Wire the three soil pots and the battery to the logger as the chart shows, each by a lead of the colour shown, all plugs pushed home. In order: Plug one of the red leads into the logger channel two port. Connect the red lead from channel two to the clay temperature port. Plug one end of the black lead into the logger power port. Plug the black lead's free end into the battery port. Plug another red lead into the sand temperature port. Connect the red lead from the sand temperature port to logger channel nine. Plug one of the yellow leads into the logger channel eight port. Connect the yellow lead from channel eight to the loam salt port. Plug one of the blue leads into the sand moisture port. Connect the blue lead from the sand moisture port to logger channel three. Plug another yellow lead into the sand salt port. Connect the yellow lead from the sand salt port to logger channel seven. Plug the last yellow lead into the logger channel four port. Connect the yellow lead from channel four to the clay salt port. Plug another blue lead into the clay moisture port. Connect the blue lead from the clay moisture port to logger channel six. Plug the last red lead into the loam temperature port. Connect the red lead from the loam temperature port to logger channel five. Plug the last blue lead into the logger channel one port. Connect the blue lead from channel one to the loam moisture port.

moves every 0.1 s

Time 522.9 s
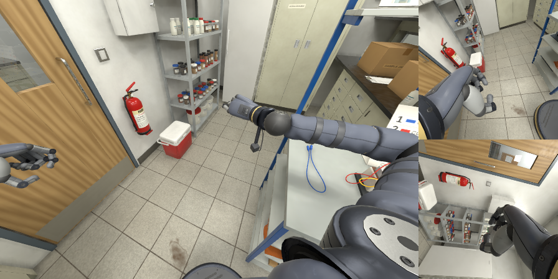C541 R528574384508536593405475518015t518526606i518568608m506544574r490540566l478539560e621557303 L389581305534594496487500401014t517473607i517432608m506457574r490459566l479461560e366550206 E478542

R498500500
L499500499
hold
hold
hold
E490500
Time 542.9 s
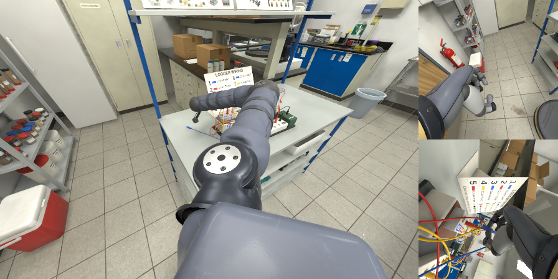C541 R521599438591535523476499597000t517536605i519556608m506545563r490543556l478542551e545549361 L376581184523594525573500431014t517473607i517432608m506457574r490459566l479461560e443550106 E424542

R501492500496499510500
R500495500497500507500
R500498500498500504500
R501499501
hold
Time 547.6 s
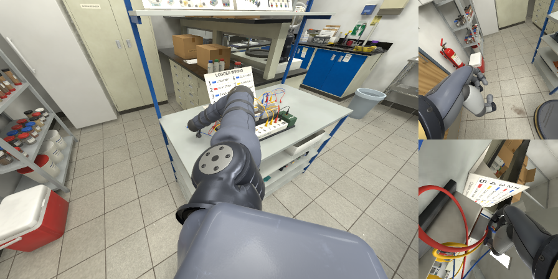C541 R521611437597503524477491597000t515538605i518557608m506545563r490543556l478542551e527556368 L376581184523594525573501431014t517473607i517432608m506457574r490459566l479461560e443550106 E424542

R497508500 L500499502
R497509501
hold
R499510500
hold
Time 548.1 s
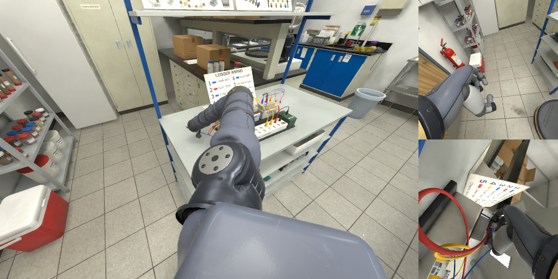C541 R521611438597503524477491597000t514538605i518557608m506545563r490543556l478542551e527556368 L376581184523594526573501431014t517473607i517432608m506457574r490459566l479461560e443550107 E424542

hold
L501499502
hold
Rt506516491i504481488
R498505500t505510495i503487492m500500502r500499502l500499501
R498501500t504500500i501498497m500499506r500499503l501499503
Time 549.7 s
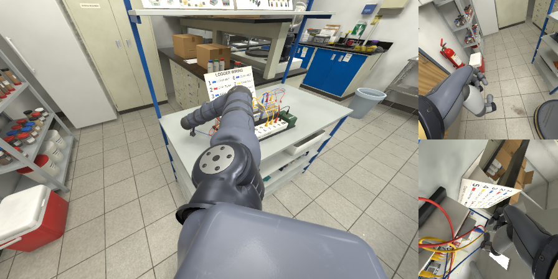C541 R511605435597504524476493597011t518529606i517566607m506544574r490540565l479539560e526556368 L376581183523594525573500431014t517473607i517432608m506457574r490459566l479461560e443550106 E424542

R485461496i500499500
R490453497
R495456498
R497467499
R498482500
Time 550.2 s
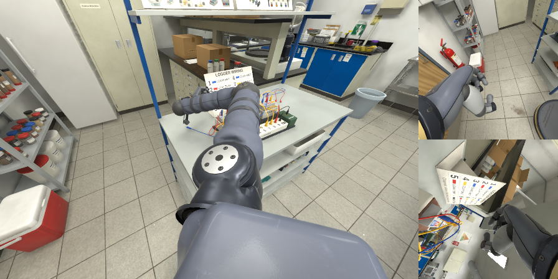C541 R506583434597504524476493597010t518529606i517565608m506544574r490540566l479539560e532553366 L376581183523594525573501431014t517473607i517432608m506457574r490459566l479461560e443550106 E424542

hold
hold
hold
R496501500501500504500t500496500i500503500
R490503500501501509500
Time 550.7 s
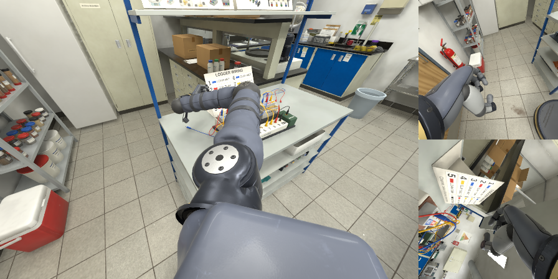C541 R505582434597506524476492597011t518529606i517566608m506544574r490540566l479539560e531553366 L376581183523594525573500431014t517473607i517432608m506457574r490459566l479461560e443550106 E424542

R486504500501501513500
R483505500502501516500
R483505500502502517500
R484505501502503517500
R485505501502503517500
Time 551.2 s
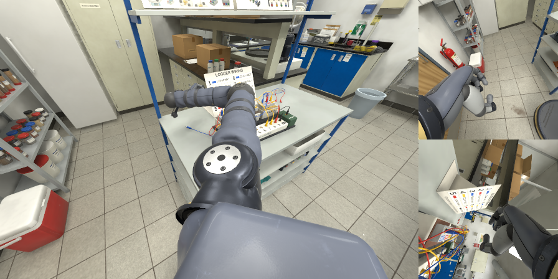C541 R497585433593530522483484597016t518526606i517568608m506544574r490540566l479539560e527554368 L376581183523594525573500431014t517473607i517432608m506457574r490459566l479461560e443550106 E424542

R486504500502503517500
R488504500502504516500
R489504500502504516500
R489504501502504516500
R490504501502504516500
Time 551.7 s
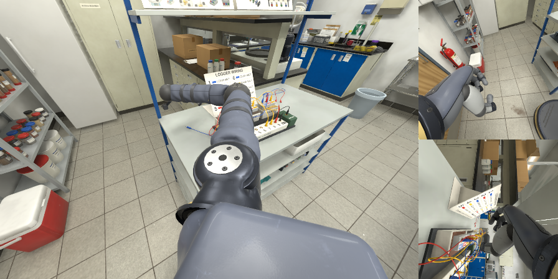C541 R489589434578560517497476597016t518526606i517568608m506544574r490540566l479539560e524554368 L376581183523594525573500431014t517473607i517432608m506457574r490459566l479461560e443550106 E424542

R491504500502505517500
R492504500501506517500
R492505501501506516500
R492505501501506516500
R492504500501506516500
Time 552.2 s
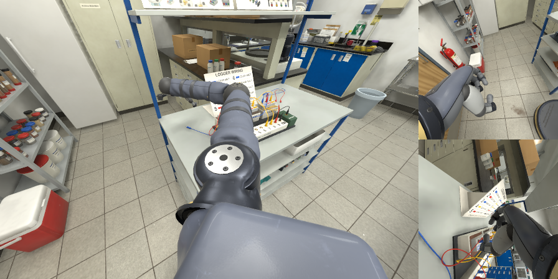C541 R483592434560580512514476596016t518526606i517568608m506544574r490540566l479539560e524554368 L376581183523594525573500431014t517473607i517432608m506457574r490459566l479461560e443550106 E424542

R493504500501507515500
R493505501500507515500
R491506501500507516500
R490507500500508515500
R490508500500508515500
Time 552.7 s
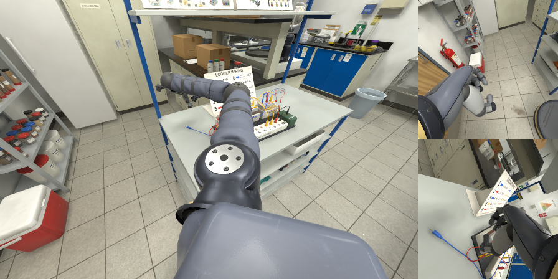C541 R477596434532595505535483592016t518526606i517568608m506544574r490540566l479539560e524554368 L376581183523594525573500431014t517473607i517432608m506457574r490459566l479461560e443550106 E424542

R488510501500508515500
R485512501499508514500
R477518500499508514500
R471524500499508513500
R472523501499506509500
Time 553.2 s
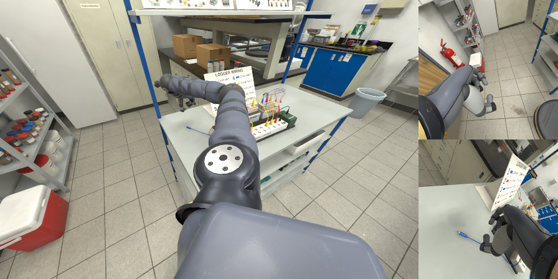C541 R465606434505600500552497585016t518526606i517568608m506544574r490540566l479539560e518555369 L376581183523594525573501431014t517473607i517432608m506457574r490459566l479461560e443550106 E424542

R478519501500504506500
R488511500500502503500e490499501 Le500500501
hold
hold
hold
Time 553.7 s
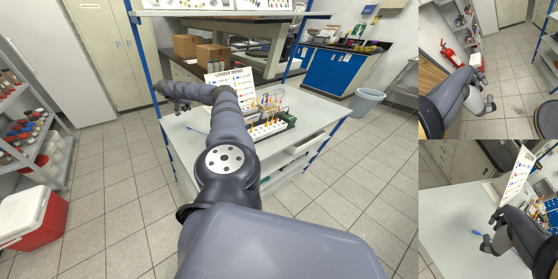C541 R459612434500600500555500583016t518526606i517568608m506544574r490540566l479539560e513557369 L376582183523594525573500431014t517473607i517432608m506457574r490459566l479461560e443551106 E424542

B499500500
R499500500 B490500500
B476500500
B466500500
B466500501
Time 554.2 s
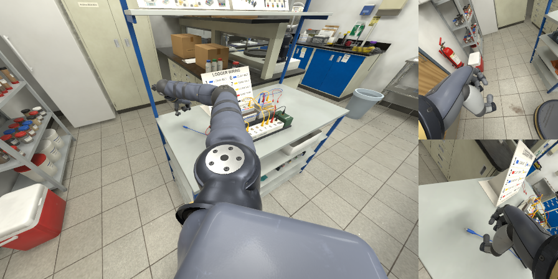C541 R459612434501600499555500583016t518525606i517568608m506544574r490540566l479539560e517556368 L376582183524594525572500431014t517473607i517432608m506457574r490459566l479461560e446551105 E424542

B476500501
hold
hold
hold
hold
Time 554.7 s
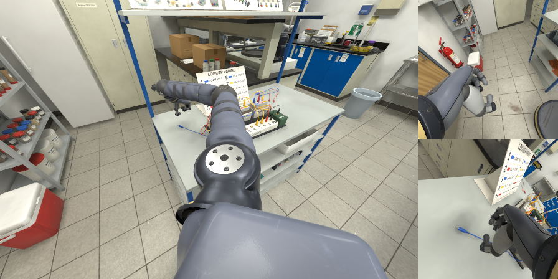C541 R459612434500600500555500584016t518525606i517568608m506544574r490540566l479539560e514556369 L376582183523594525573500431014t517473607i517432608m506457574r490459566l479461560e444551105 E424542

hold
hold
hold
hold
R496509503500499500500
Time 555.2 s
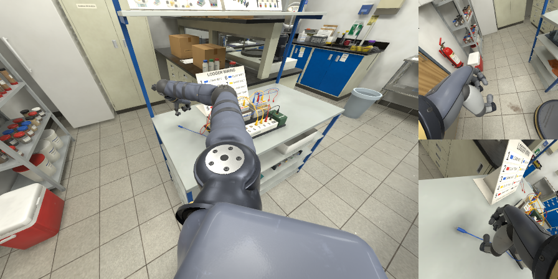C541 R459611434500600500555500583016t518525606i517568608m506544574r490540566l479539560e513557369 L376582183523594525573500431014t517473607i517432608m506457574r490459566l479461560e443551106 E424542

R495518506500498500500
R494528508500497500500
R492534509501497500500
R492537509501497500500
R493536507
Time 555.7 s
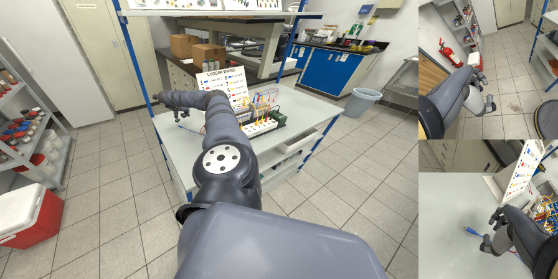C541 R455625437501600500551500586016t518525606i517568608m506544574r490540566l479539560e506561369 L376582183523594525573500431014t517473607i517432608m506457574r490459566l479461560e443551106 E424542

R495530505
R496523504
R498519502
R500516501
R500512500
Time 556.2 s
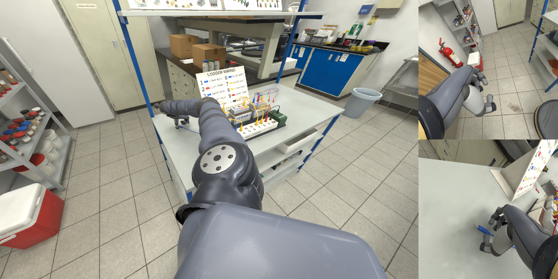C541 R453641440500600500550500586016t518525606i517568608m506544574r490540566l479539560e499567368 L376582183523594525573500431014t517473607i517432608m506457574r490459566l479461560e443551106 E424542

R501509500
R500505500
R500503500
hold
hold
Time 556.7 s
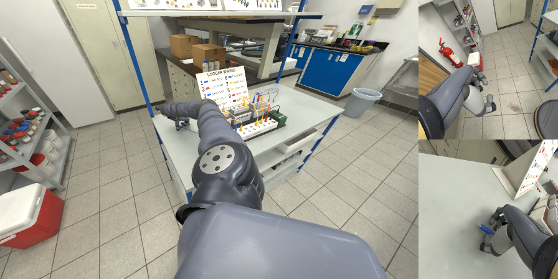C541 R453643440500600500551500586016t518525606i518568607m506544574r490540566l479539560e498568367 L376582183523594525573501431014t517473607i517432608m506457574r490459566l479461560e443551106 E424542

Ri499500501
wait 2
R498502498t500505500i500496501
R496503498499501500500
Ri501495500
Rt500502500i501496500
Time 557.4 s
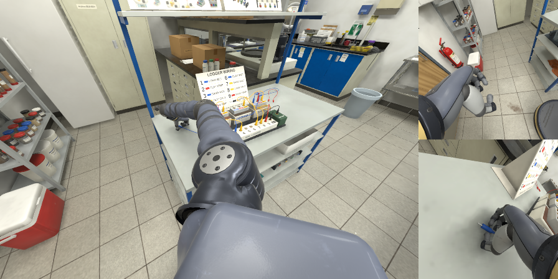C541 R452644440500600500551500586009t518530606i518563607m506544574r490540566l479539560e496569367 L376582184523594525573501431014t517473607i517432608m506457574r490459566l479461560e443551106 E424542

Ri500496501
Rt500502500i500496501
Rt500503500i500496501
Rt500504500i500496501
Ri500496501
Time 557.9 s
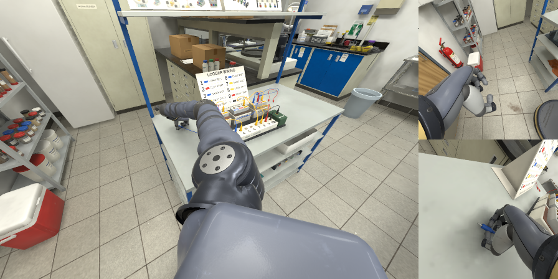C541 R452643440500600500551500586003t517534606i518558607m506544574r490540566l479539560e496569367 L376582184523594525573501431014t517473607i517432608m506457574r490459566l479461560e443551106 E424542

Rt500500501i500498501
R499503499t500501499i500498499m500500499r500500499l500500499
Rt501505497i501495497m500500497r500500497l501500497
Rt501508495i501492495
Ri501493497m500500497r500500497l501501497
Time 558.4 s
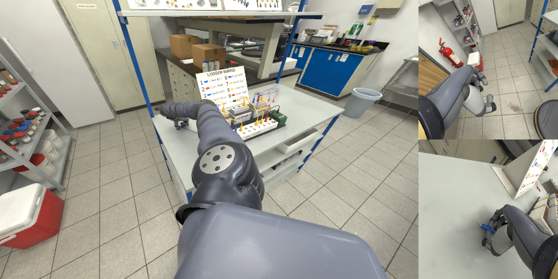C541 R452644440500600500551500586000t518535605i519557606m506544572r490540563l479539557e497569367 L376582183523594525573501431014t517473607i517432608m506457574r490459566l479461560e443551106 E424542

Rt501508496i501492497m500500497r500500497l501500497
Rt501508497m500500497l501500498
Rm500500497r500500497l500500498
Rm500500497l500500498
Re501506499
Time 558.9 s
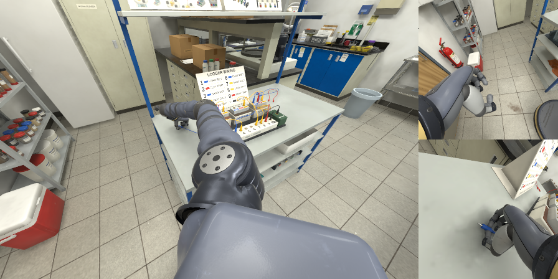C541 R452644440500600500551500586000t518535606i519557607m507544567r490540559l479539554e497569367 L376582184523594525573501431014t517473607i517432608m506457574r490459566l479461560e443551106 E424542

Rm500500497r500501497l500501498e503511498
Re503511498
Re502511498
R499502500500500500500m500501498r500501499l500501499e502512497
Re501512497
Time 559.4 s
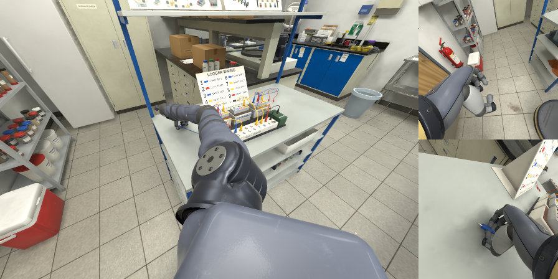C541 R452643440500600500551500586000t518535606i519556607m507545564r490542557l478541551e498574366 L376581183523594525573501431014t517473607i517432608m506457574r490459566l479461560e443551106 E424542

Re501512496
Rr499501499l500501500e501512496
Re499513496
Re499514495
Re499513495
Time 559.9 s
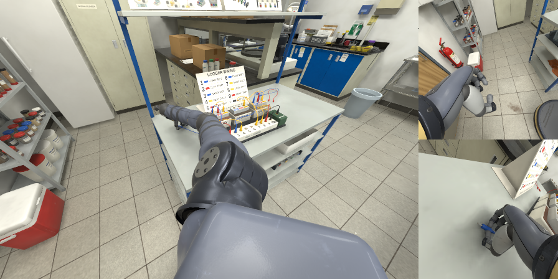C541 R452643440500600500551500586001t518535606i519556607m507545563r490542556l478542551e498581364 L376582184523594525573501431014t517473607i517432608m506457574r490459566l479461560e443551106 E424542

Re498514494
Re497514494
Re496514493
Re495515492
Re494514492
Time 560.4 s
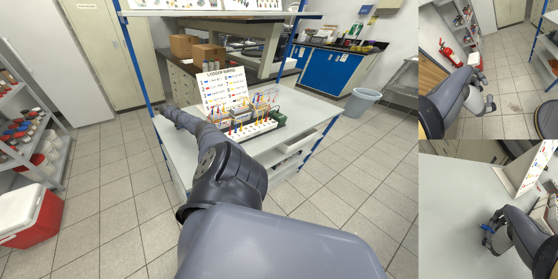C541 R452643440500600500551500586001t518535606i519556607m507545563r490542556l478542551e497588361 L376582184523594525573501431014t517473607i517432608m506457574r490459566l479461560e443551106 E424542

Re493514492
Re493512493
hold
hold
R500498500
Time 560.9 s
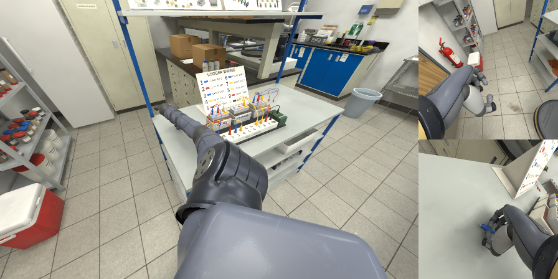C541 R452643440500600500551500586001t518535606i519556607m507545563r490542556l478542551e495592359 L376581183523594525573501431014t517473607i517432608m506457574r490459566l479461560e443551106 E424542

R501492500t501513493i502488493
R501483500t502517491i503485491
R502476500500499500500t502517490i503485490
R503470500501497499500t503517490i501484489
R504465499501496497500r500501500
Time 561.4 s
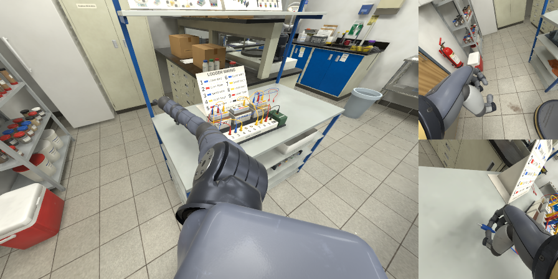C541 R453631439502600501549498587000t517536605i519556607m507545563r490543556l478542551e498590360 L376581183523594525573500431014t517473607i517432608m506457574r490459566l479461560e443551106 E424542

R506457499501495497500t503517491
R508451499502494496500
R509449499502493495500
R509449499502492495500
R513451498503491495500
